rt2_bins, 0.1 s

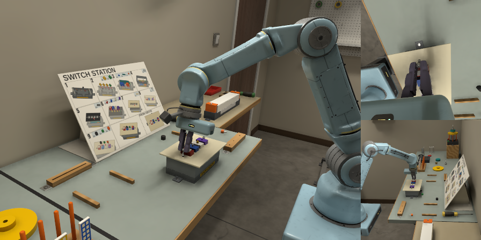R 484 297 97, -1 25 -97, 100 3 0, 8. Camera 125 903 437, 49 -80 -34, -84 -54 5

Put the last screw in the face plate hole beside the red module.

0 128 128 127 128 128 128 255
